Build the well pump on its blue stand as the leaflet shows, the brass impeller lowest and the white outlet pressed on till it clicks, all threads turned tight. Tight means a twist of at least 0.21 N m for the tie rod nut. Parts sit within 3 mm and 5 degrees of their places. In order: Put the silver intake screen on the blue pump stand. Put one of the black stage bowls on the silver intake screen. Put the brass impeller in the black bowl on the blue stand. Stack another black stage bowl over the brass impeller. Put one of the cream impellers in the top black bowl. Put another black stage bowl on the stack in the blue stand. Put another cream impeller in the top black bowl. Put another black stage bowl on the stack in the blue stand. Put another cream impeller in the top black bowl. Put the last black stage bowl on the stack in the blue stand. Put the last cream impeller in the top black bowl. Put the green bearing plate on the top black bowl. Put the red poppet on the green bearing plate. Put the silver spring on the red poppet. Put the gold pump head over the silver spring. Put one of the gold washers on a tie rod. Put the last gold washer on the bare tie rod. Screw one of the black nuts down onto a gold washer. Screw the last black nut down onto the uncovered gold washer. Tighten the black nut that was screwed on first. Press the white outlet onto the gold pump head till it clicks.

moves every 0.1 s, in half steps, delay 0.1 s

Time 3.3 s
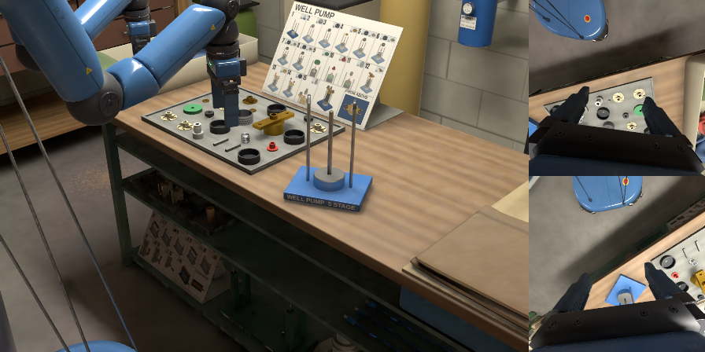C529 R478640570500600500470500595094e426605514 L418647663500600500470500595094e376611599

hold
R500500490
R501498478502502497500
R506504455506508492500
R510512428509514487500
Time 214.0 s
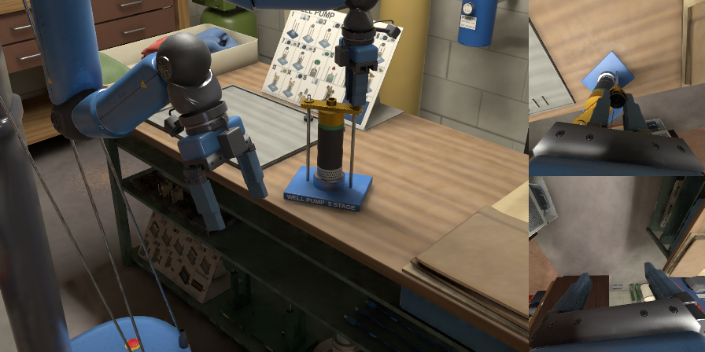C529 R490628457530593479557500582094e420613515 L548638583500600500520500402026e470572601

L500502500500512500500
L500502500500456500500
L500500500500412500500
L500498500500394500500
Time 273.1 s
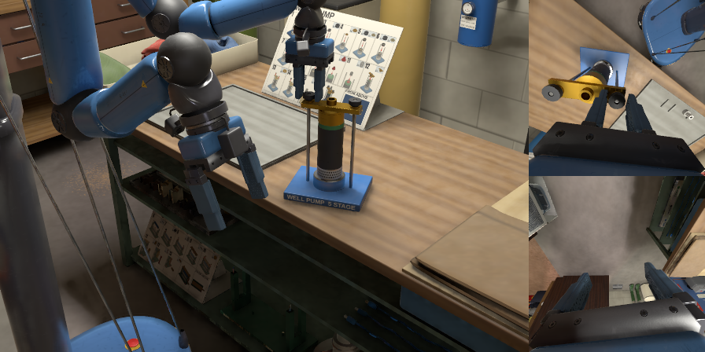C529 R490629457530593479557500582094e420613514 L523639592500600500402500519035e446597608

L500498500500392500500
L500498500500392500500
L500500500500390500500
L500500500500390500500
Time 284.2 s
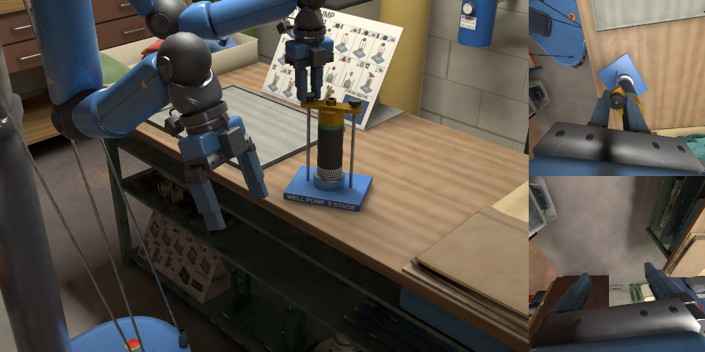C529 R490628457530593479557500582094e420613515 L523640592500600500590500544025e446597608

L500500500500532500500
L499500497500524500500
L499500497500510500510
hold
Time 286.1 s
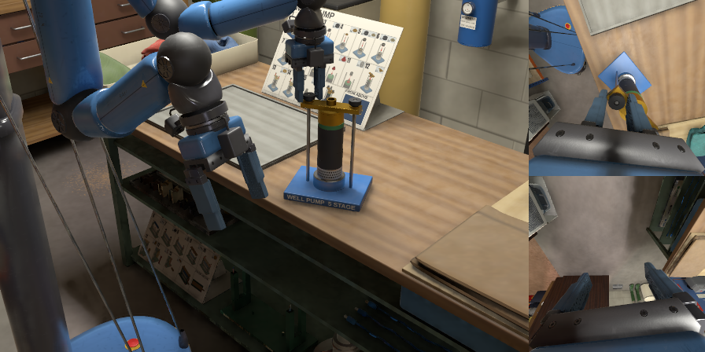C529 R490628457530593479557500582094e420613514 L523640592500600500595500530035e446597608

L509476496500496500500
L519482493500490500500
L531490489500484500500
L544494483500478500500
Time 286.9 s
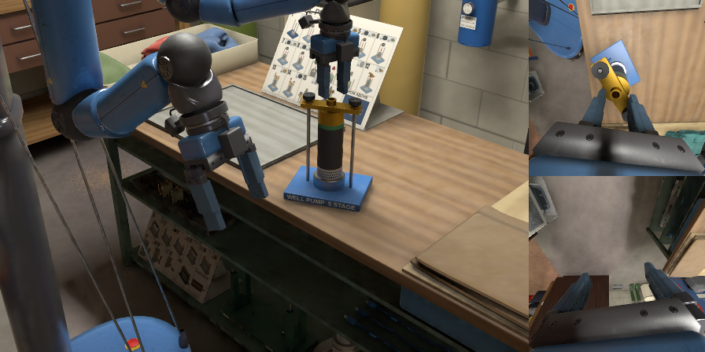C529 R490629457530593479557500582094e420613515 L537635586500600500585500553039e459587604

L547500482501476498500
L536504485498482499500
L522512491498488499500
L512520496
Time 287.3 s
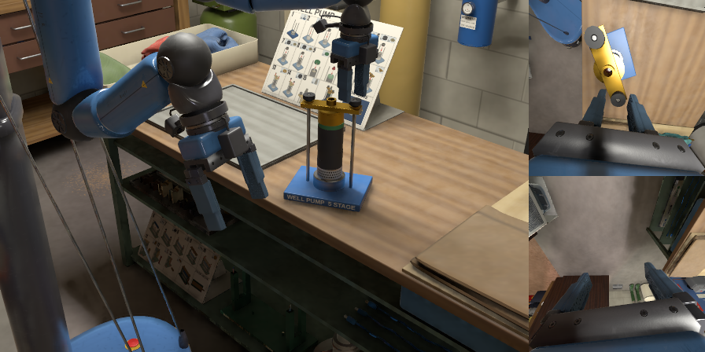C529 R490629457530593479557500582094e420613515 L547637583500600500574500567039e469573601

L506518499500498500500
L500508500
hold
L500500500
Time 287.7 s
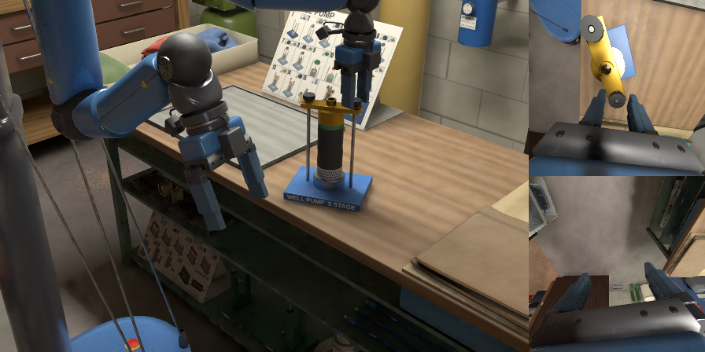C529 R490629457530593479557500582094e420613515 L548639583500600500574500568039e471571601

L500500500501500498480
hold
L500500500500500500500
hold
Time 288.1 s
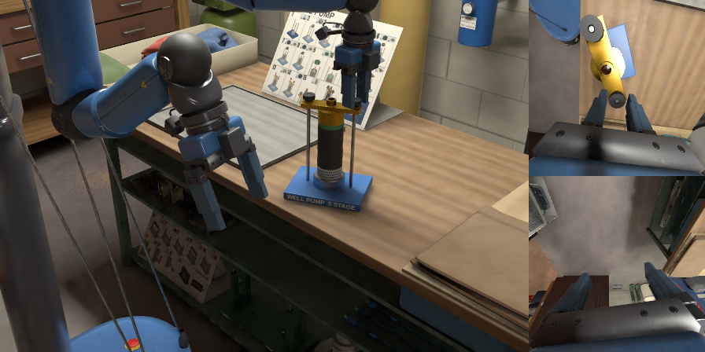C529 R490629457530593479557500582094e420613515 L548639582500600500574500568029e470572601

hold
hold
L500500500500500500492
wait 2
L500500500500532500500
L500500500500564500500
L500500500500576500500
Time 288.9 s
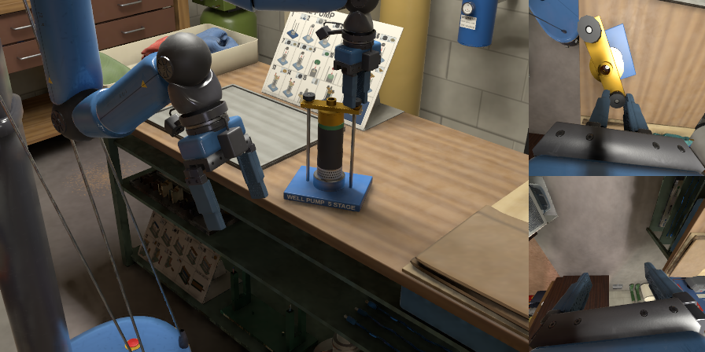C529 R490628457530593479557500582094e420613515 L548639582500600500580500561027e470572600

L500500500500578500500
L500500500499578502500
L500500500500572500500
L500500500500546500500
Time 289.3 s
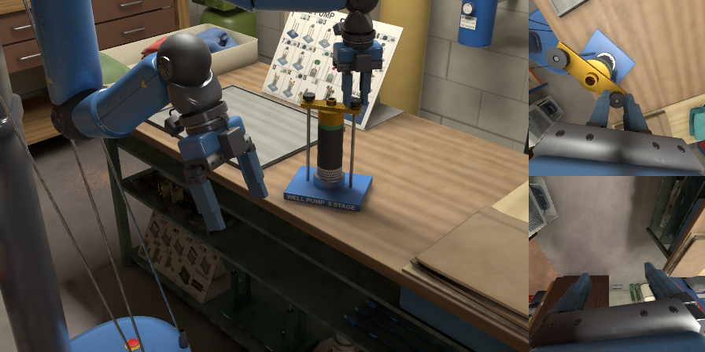C529 R490628457530593479557500582094e420613515 L548639582500600500600500508027e470572601

L500500500500518500500
hold
hold
L502500501500536500500
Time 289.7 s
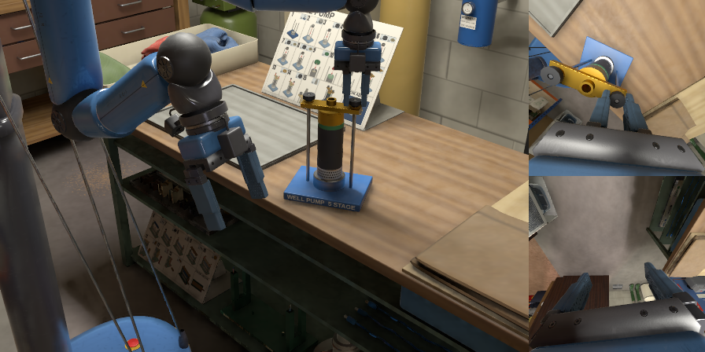C529 R490629457530593479557500582094e420613514 L548639582500600500599500488026e470572601

L502500501500570500500
L502500501500580500500
L500500500500582500500
L500500500500584500500
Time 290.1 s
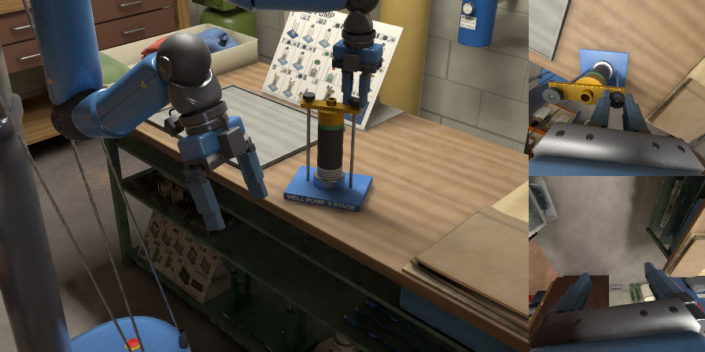C529 R490628457530593479557500582094e420613515 L547639582500600500587500450025e470571601

L500500500500580500500
L500500500500552500500
hold
hold
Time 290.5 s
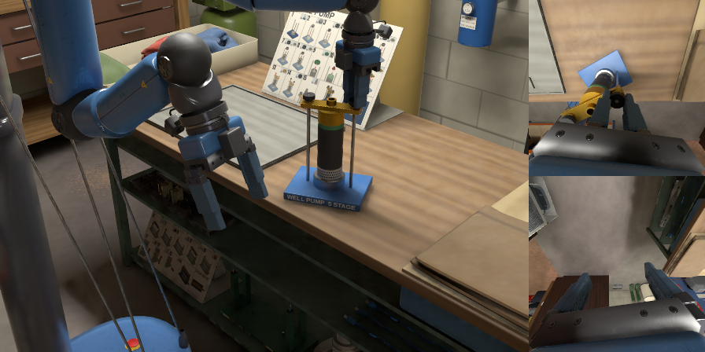C529 R490628457530593479557500582094e420613515 L547639583500600500551500414025e470572601

hold
L500500500500510500500
L500500500500518500500
L500500500500514500500
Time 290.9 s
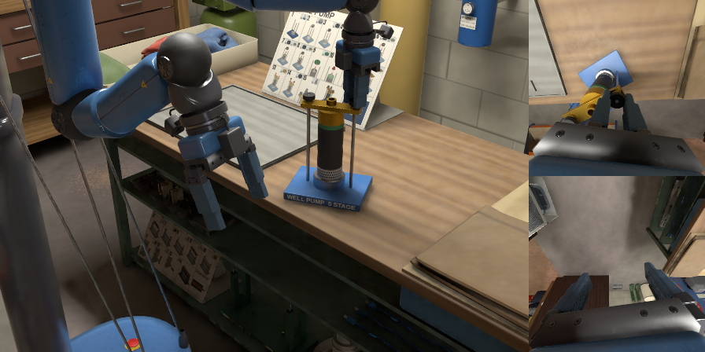C529 R490628457530593479557500582094e420613515 L547639583500600500548500412025e470572601

L500500500500508500510
hold
hold
hold
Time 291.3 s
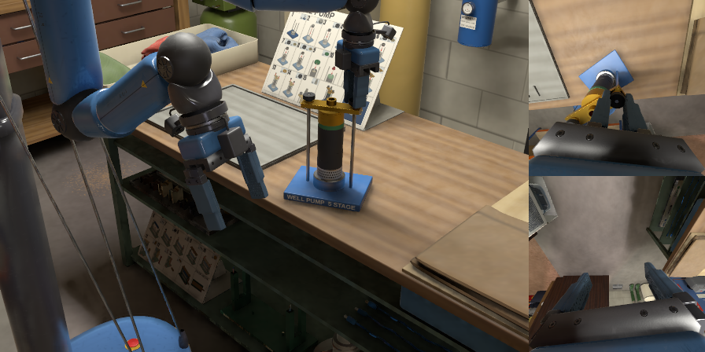C529 R490628457530593479557500582094e420613514 L547639583500600500543500410025e470572601

hold
L500498500
L500498500
hold
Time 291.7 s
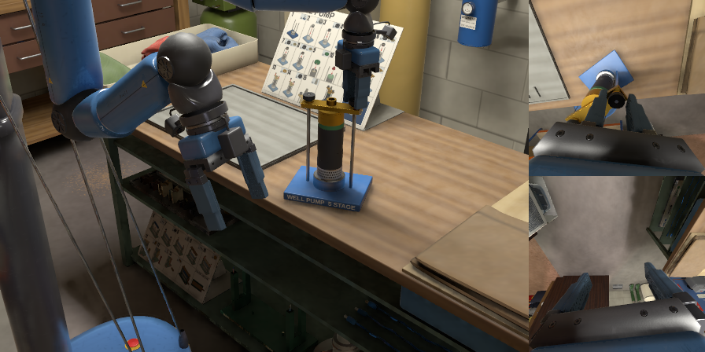C529 R490629457530593479557500582094e420613514 L548639583500600500542500409035e470572601

hold
L500486500
L499470502500498500500
L490464512498496499500
L477466528498494499500
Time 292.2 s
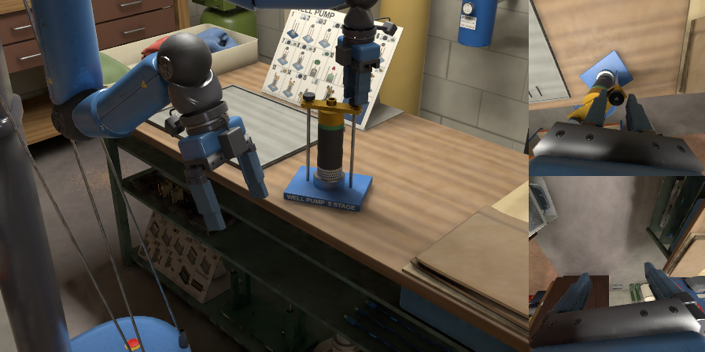C529 R490629457530593479557500582094e420613514 L548636583500600500543500409035e470572601

L460474553497488498500
L443486573495482497500
R499498502 L431502580497480498500
L427514579498480496500
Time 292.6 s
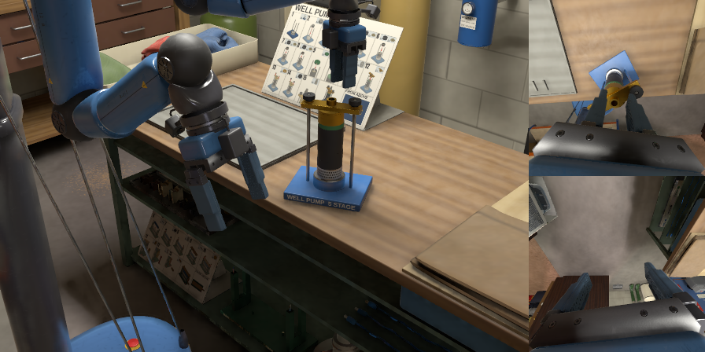C529 R490629457530593479557500582094e420613514 L540631593502600498550497414035e460585607

L425526574499478497500
L422536567500476500500
L421540561500476500500
L421542559500478500500
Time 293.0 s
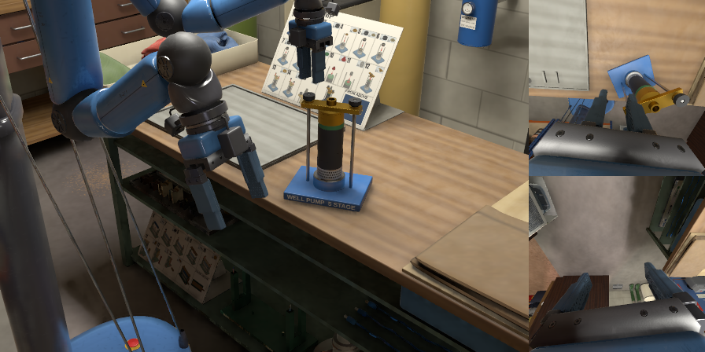C529 R490628457530593479557500582094e420613514 L523636609505600497564494423035e444599615

L419544558502478501500
L419542558502478504500
L419540558502478504500
L419542558501478503500
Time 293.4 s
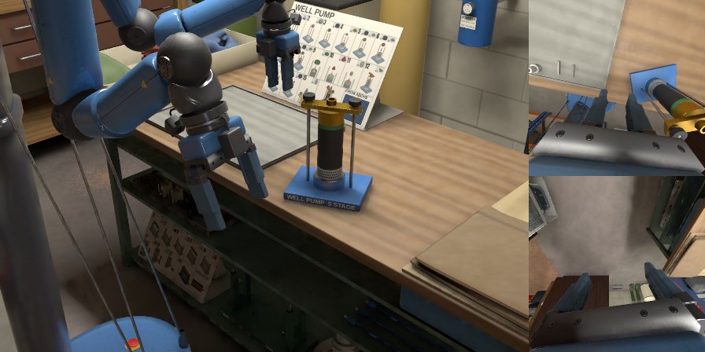C529 R490628457530593479557500582094e420613514 L506645622505600498576495435035e426608619

L420542556501478503500
L420542556502478504500
L420544556502478504500
L420544556501480503500
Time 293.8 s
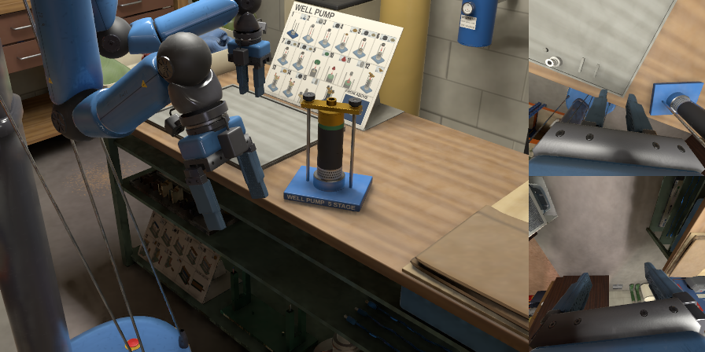C529 R490628457530593479557500582094e420613514 L488654634503600499586497449035e409612620

L420544556501480503500
L420544556501480503500
L420544556501482503500
L423544555501484503500
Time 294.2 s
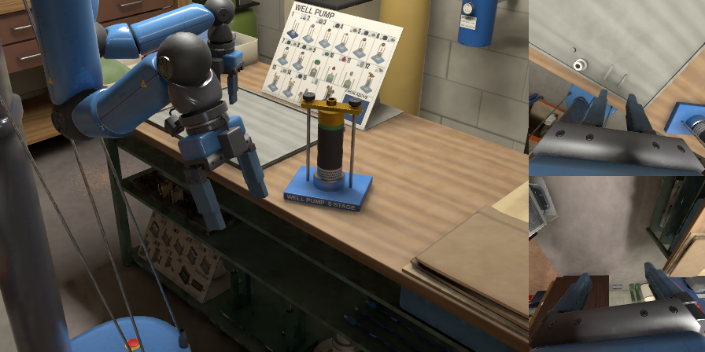C529 R490628457530593479557500582094e420613514 L468665648501600500593499464035e393613616

L428548551502486501500
L436550545502490501500
L455540533502494501500
L476528520
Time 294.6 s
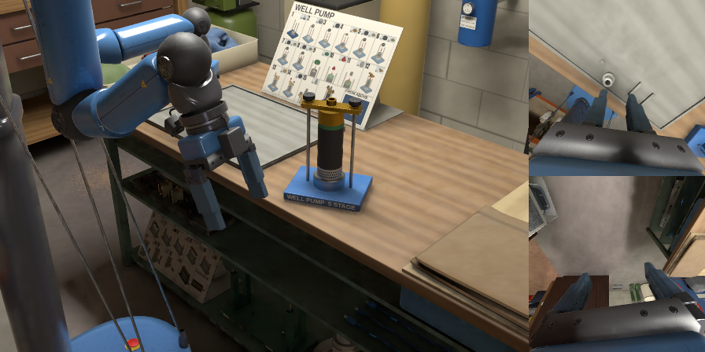C529 R490628457530593479557500582094e420613514 L453676659500600500596500473035e388612612

L489514510
hold
L500500500
hold
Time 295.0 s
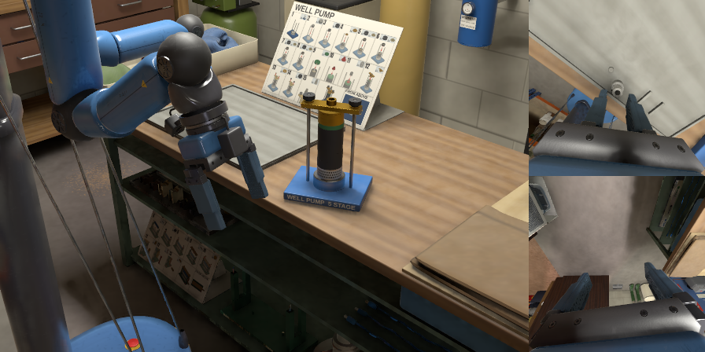C529 R490628457530593479557500582094e420613514 L451678661500600500597500474035e388612612

L500502500
L501512498
L502524497
L502542497
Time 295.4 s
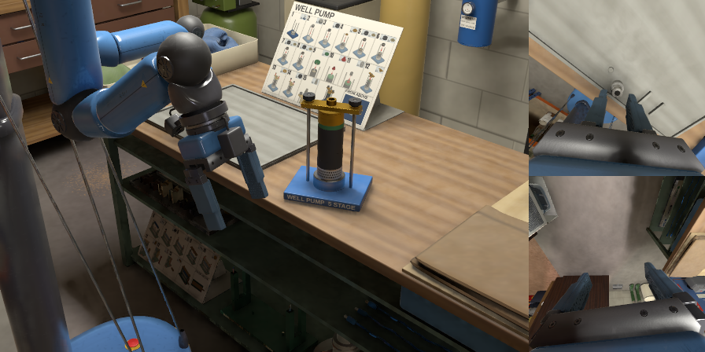C529 R490628457530593479557500582094e420613514 L451679660500600500596500474035e388612612

L501552498
L501544498
L500528500
L500512500
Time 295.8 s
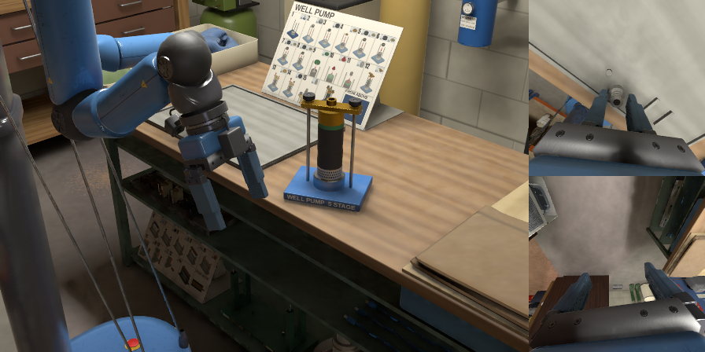C529 R490628457530593479557500582094e420613514 L451689660500600500597500474035e389612613

L500502500500500500500
hold
L500500500500500500477
hold
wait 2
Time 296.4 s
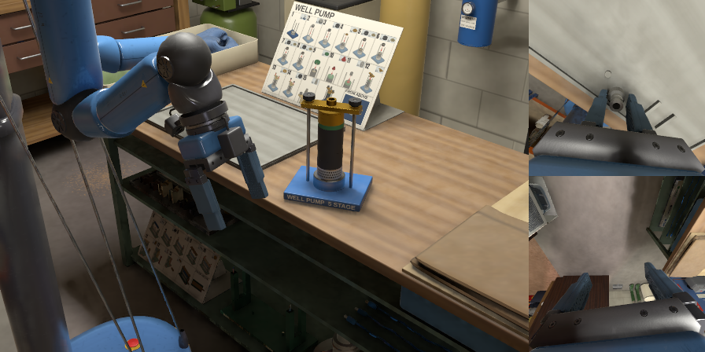C529 R490628457530593479557500582094e420613514 L452691660500600500596500474035e390612613

hold
hold
hold
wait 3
L500484500
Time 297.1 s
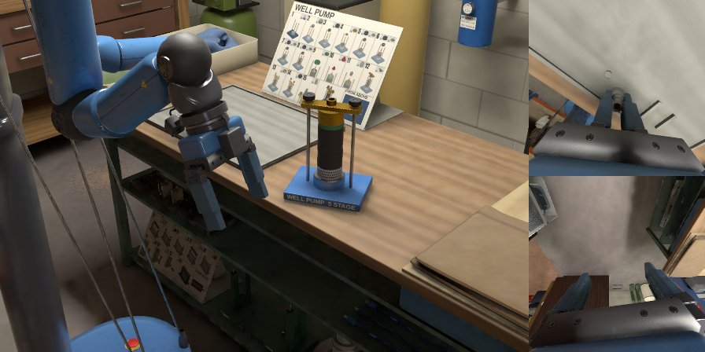C529 R490628457530593479557500582094e420613514 L452691660500600500596500474019e390612613

L501466498
L513454491500502500500
L525446483498506499500
L549444467497512501500
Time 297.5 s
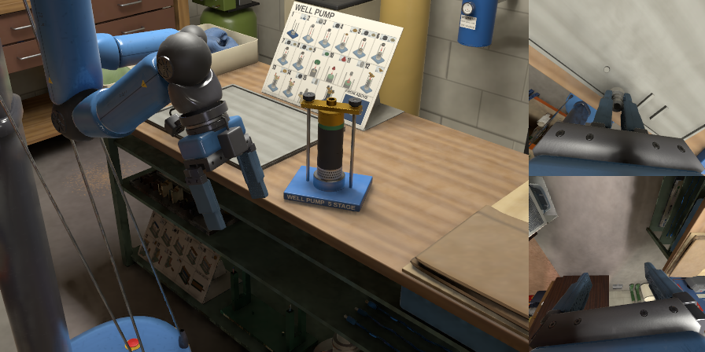C529 R490628457530593479557500582094e420613514 L453683659500600500596500473019e389612613

L572448453496516500500
L581452447496518500500
L583452446496518500500
L585452444494520499500
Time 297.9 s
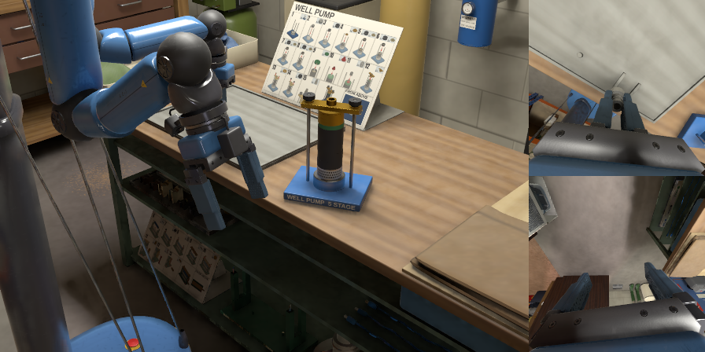C529 R490628457530593479557500582094e420613514 L471670647500600498592499460019e397613618

L585452444494520499500
L583452446496520500500
L582452445494522501500
L583452443493522500500
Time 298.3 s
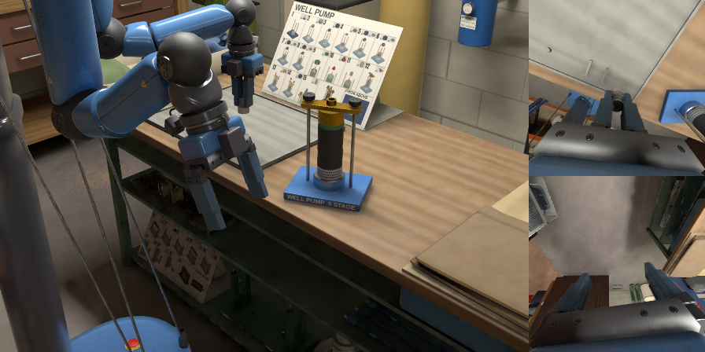C529 R490628457530593479557500582094e420613514 L487661636500600495585497447019e407612621

L583454443494522499500
L583454443496522500500
L582452445494522501500
L583450446494522501500
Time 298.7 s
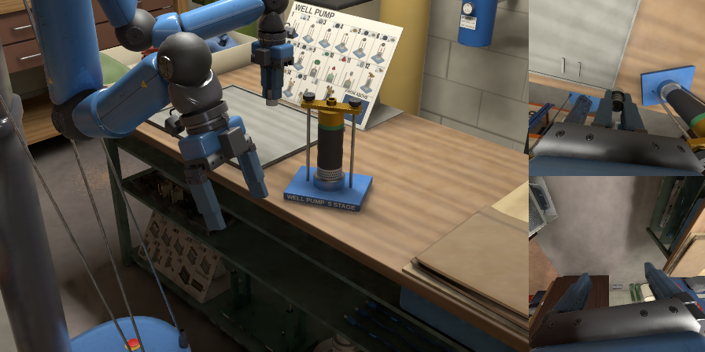C529 R490628457530593479557500582094e420613514 L505651624498600491575496434019e425608621

L582452448496522500500
L581450447497522501500
L578450443496522502500
L570450433497522505500
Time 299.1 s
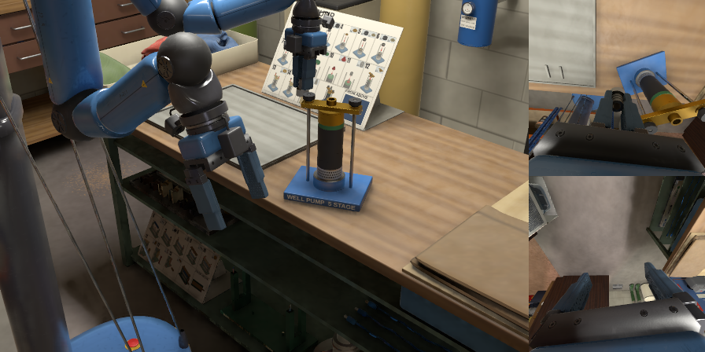C529 R490628457530593479557500582094e420613514 L523640612495599489563495422019e445599619

L558454426499524506500
L540462417502524508500
L523474415504522509500
L513492435503516507500
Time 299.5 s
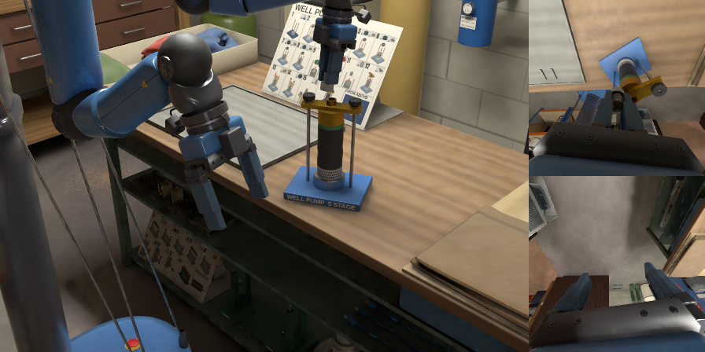C529 R490628457530593479557500582094e420613515 L534632595487599490548498412019e462584611

L507504462501508503500
L502506485500504500500
hold
hold
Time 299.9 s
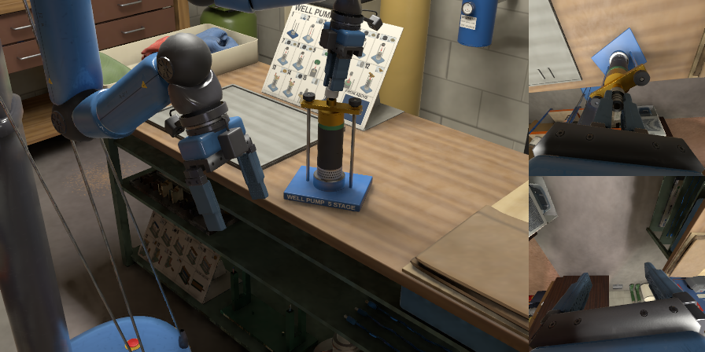C529 R490628457530593479557500582094e420613514 L536632587484598493542500409019e466578606

hold
L504504500
L506508501
L503508502
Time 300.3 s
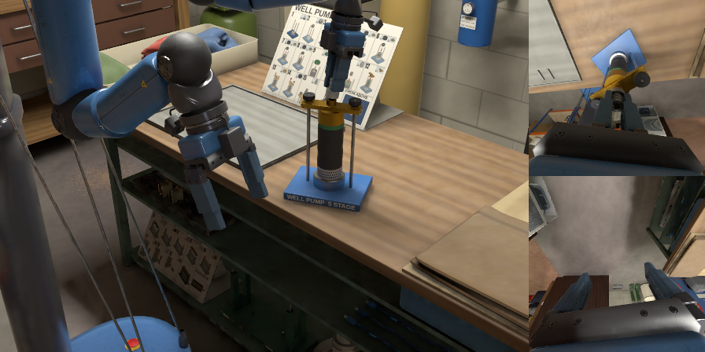C529 R490628457530593479557500582094e420613515 L536633588484598493542500409019e467578606

L502506501
L497504498
L494500499
L492500497503500495500
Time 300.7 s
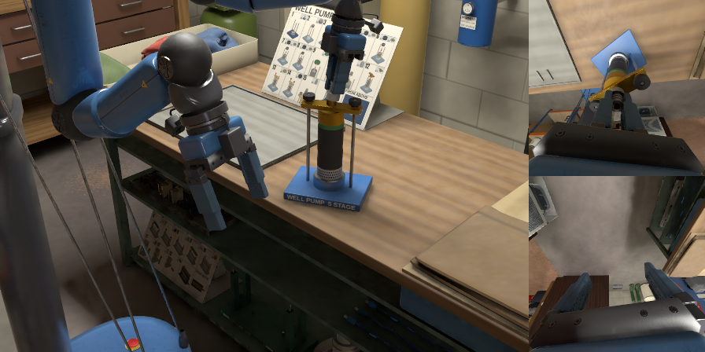C529 R490628457530593479557500582094e420613514 L536634588484598493542500409019e467578606

L495500497505500489500
L494502499508500484500
L496502500509500482500
L498502499507500485500
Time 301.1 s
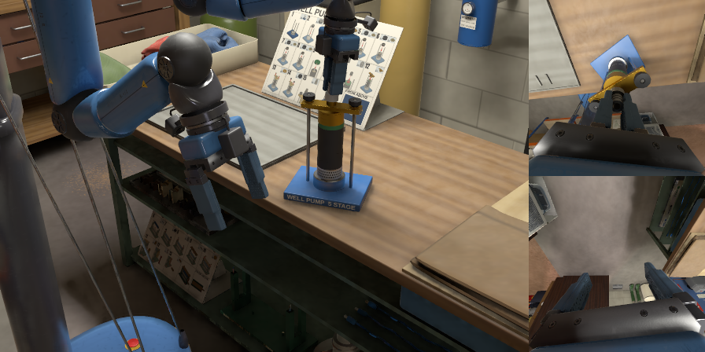C529 R490629457530593479557500582094e420613514 L535634587494600497542500409019e462583605

L500502500505500492500
L502504501
L502506501501500498500
hold
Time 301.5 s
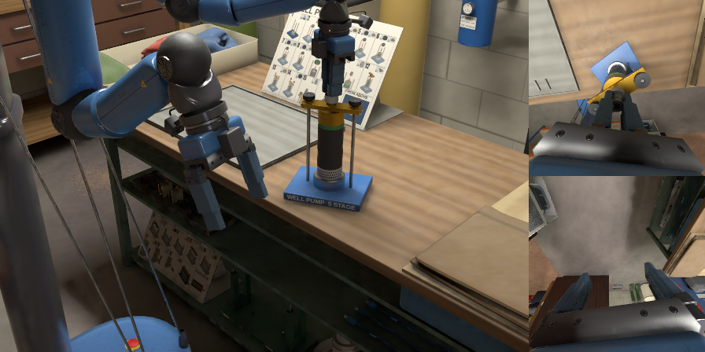C529 R490628457530593479557500582094e420613514 L535635587500600500542500409019e458587604

hold
hold
L500508500
L500518500
L500522500
